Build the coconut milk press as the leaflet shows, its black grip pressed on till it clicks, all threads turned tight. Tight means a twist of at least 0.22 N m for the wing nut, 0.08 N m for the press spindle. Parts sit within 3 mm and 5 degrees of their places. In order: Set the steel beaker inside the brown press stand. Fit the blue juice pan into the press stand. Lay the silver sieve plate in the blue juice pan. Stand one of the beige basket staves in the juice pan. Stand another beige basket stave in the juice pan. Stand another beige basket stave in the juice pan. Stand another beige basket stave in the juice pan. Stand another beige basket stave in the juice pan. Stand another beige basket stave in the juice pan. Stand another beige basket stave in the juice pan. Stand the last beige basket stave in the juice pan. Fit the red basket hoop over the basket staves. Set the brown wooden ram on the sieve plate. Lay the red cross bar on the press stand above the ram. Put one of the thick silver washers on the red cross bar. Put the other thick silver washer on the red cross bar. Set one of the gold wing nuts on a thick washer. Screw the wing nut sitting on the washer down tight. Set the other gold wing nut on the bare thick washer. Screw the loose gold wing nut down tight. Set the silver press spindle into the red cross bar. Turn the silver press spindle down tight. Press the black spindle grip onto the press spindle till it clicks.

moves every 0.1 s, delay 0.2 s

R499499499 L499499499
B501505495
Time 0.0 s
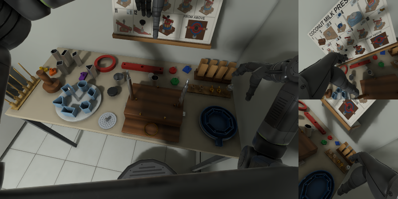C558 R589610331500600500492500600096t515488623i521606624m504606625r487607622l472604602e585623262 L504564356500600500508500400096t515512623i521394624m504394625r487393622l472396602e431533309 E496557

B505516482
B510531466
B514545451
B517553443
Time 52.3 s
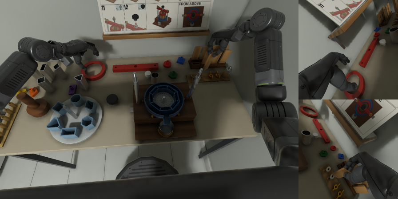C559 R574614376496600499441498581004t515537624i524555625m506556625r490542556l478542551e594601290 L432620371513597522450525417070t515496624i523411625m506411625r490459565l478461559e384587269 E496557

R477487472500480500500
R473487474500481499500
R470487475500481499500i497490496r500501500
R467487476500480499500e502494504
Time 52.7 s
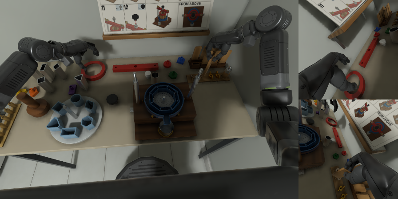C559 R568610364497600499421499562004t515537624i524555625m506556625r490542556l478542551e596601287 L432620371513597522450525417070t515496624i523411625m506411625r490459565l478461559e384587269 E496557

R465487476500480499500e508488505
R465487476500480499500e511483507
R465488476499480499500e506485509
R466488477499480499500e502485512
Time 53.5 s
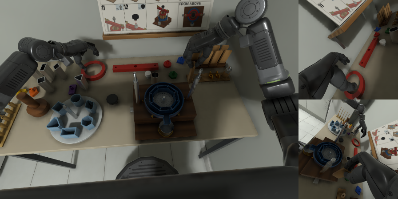C559 R542601346502600498401503512004t515537624i523555625m506556625r490543556l478542551e599593292 L432620370513597522450525417070t515496624i523411625m506411625r490459565l478461559e384587269 E496557

R468492476499479499500e487489516
R469493476499480499500e486489515
R470494475500480499500e486489514
R472495474500480500500e488487514
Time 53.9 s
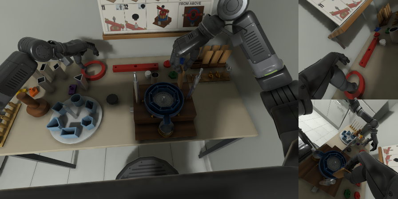C559 R529598337505600498401505484004t515537624i523555625m506556625r490543556l478542551e596588298 L432620370513597522450525417070t515496624i523411625m506411625r490459565l478461559e384587269 E496557

R474496474499480500500e487488513
R476498475499480500500e484492512
R478499477500480501500e482494511
R482501480500480501500e486494510
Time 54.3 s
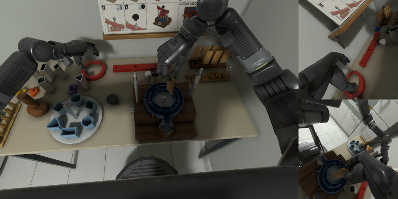C559 R518597327507600500410506457004t515537624i523555625m506556625r490543556l478542551e591583304 L432620370513597522450525417070t515496624i523411625m506411625r490459565l478461559e384587269 E496557

R486503483500480501500e487494509
R490506489500483501500e489498506
R495508493500486502500e493499503
R498510496500490502500e500496501
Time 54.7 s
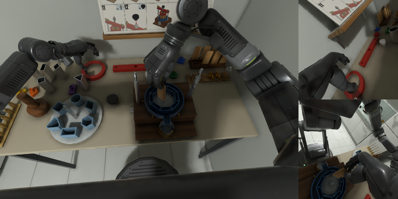C559 R510597319506600501425505434004t515537624i523555625m506556625r490543556l478542551e585580308 L432620370513597522450525417070t515496624i523411625m506411625r490459565l478461559e384587269 E496557

R500513498e504497499
R501511499500498500500
hold
hold
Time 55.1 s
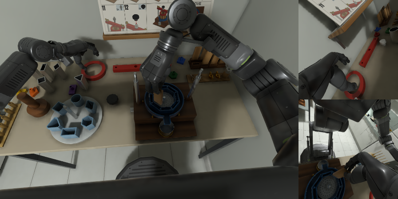C559 R508602318504600502435504424004t515537624i523555625m506556625r490543556l478542551e584580308 L432620371513597522450526417070t515496624i523411625m506411625r490459565l478461559e384587269 E496557

R501499499
Rt501516495m500493497
hold
hold
hold
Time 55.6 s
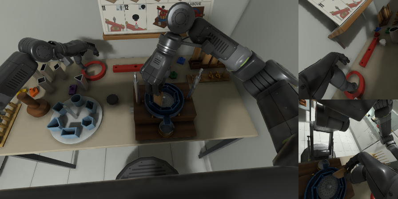C559 R508603318504600502436504423004t515537624i523555625m506556625r490543556l478542551e584580308 L432620371513597522450526417070t515496624i523411625m506411625r490459565l478461559e384587269 E496557

R501500499500500501500
R501500499499501502500
hold
R501499499499501502500
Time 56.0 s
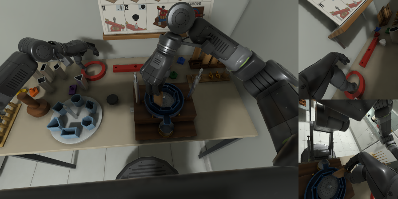C559 R508603318504600502436504423004t514537624i523555625m506556625r490543556l478542551e585580308 L432620371513597522450526417070t515496624i523411625m506411625r490459565l478461559e384587269 E496557

R501500499499500502500
R501500499499500502500
R501500499499500501500
R501500499498500501500
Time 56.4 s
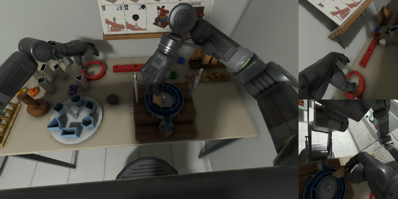C559 R508604317501600500435501424004t514537624i523555625m506556625r490543556l478542551e585581307 L432620371513597522450526417070t515496624i523411625m506411625r490459565l478461559e384587269 E496557

R501501499498501502500
R501502499
R501503499
R501504499
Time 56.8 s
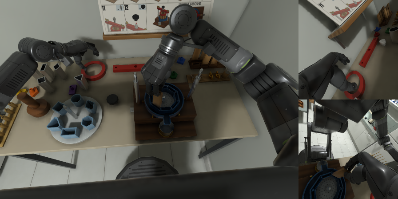C559 R508604317499600498435498424004t514537624i523555625m506556625r490543556l478542551e586582307 L432620371513597522450526417070t515496624i523411625m506411625r490459565l478461559e384587269 E496557

R501505499
R501505499
R501505499
R501505499
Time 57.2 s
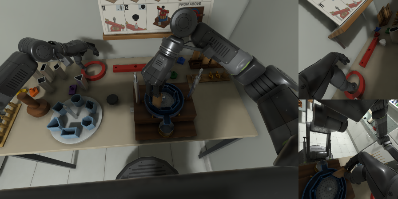C559 R508606317499600498434498425004t514537624i523555625m506556625r490543556l478542551e586583306 L432620371513597522450526417070t515496624i523411625m506411625r490459565l478461559e384587269 E496557

R501505499
R501506499
R501505499
R501505499
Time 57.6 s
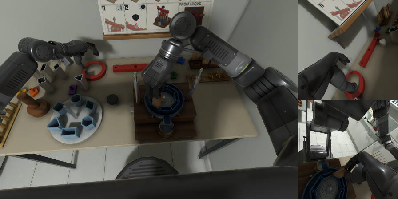C559 R508608317499600498434497425004t514537624i523555625m506556625r490543556l478542551e586584305 L432620371513597522450526417070t515496624i523411625m506411625r490459565l478461559e384587269 E496557

R501505499
R501505499
R500505499
R500503499
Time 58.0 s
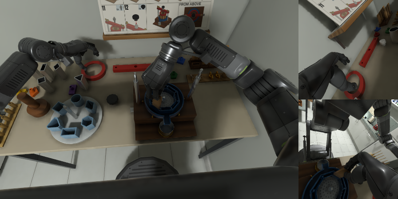C559 R508611317499600498434498425004t514537624i523555625m506556625r490543556l478542551e587585305 L432620371513597522450526417070t515496624i523411625m506411625r490459565l478461559e384587269 E496557

R501499499
hold
hold
hold
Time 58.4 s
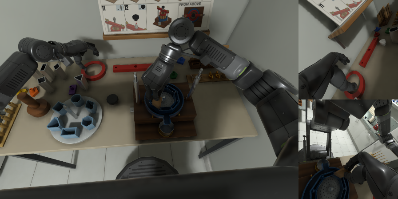C559 R508612317499600498434498425004t514537624i523555625m506556625r490543556l478542551e586586305 L432620371513597522450526417070t515496624i523411625m506411625r490459565l478461559e384587269 E496557

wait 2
Rt501514495i499491497m500493497
Rt500507498i500496499m500497499
Rt500499500i500501500m500501500
hold
Rt500498500i499502500m500502500
Rt500498500i499502500m500502500
Rt500497500i500503500m500503500
Rt500498500r500499501l500499501
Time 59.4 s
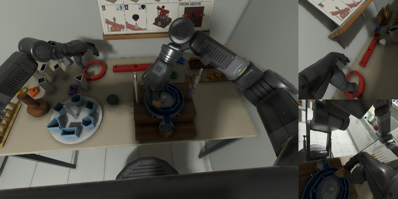C559 R508612317499600498434498425009t514534625i523557626m506558625r490543556l478542551e587586305 L432620371513597522450526417070t515496624i523411625m506411625r490459565l478461559e384587269 E496557

Rt501499500i501502500r500500503
Rr500499504l501498505
Rt501501500r500499503l501499504
Rr500498506l501499506
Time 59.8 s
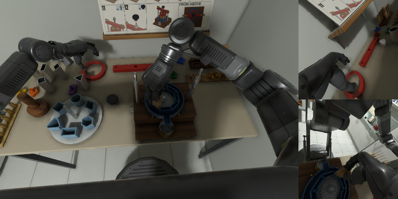C559 R508612317499600498434498425013t514532625i523560626m506561625r490543558l478541552e587586305 L432620371513597522450526417070t515496624i523411625m506411625r490459565l478461559e384587269 E496557

hold
Rr500499504l500499504
Rr500500502l500500502
Rr500500502l500500501
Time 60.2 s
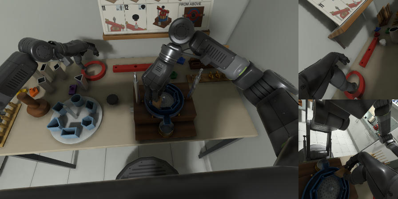C559 R508612317499600498434498425013t515533625i524560626m506561625r490541564l479539558e587586305 L432620371513597522450526417070t515496624i523411625m506411625r490459565l478461559e384587269 E496557

hold
hold
hold
hold
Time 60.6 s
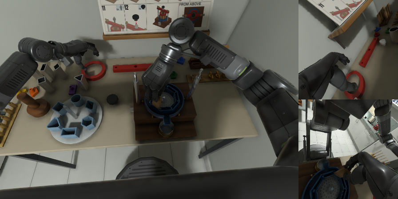C559 R508612317499600498434498425013t515533625i524560626m506561625r490541566l479539560e587586305 L432620371513597522450526417070t515496624i523411625m506411625r490459565l478461559e384587269 E496557

hold
hold
hold
hold
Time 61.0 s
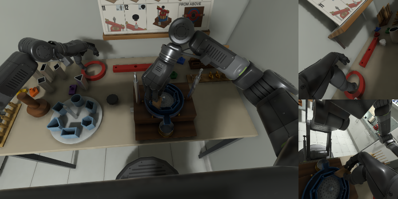C559 R508612317499600498434498425013t515533625i524560626m506561625r490541566l479539560e587586305 L432620371513597522450526417070t515496624i523411625m506411625r490459565l478461559e384587269 E496557

R501490500
R502480501500501500500t500498500i500502500m500502500
R505468507501506500500i500503500
R510463513501512500500t500498500m500502500
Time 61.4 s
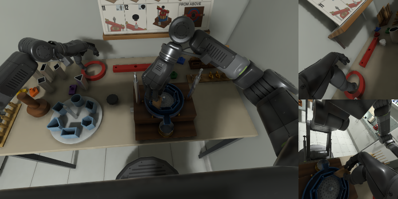C559 R508610318499600498434498425013t515533625i524560626m506561625r490541566l479539560e586585305 L432620371513597522450526417070t515496624i523411625m506411625r490459565l478461559e384587269 E496557

R517458524501517500500
R523459532501519499500
R528462538501520499500
R530466541501520500500
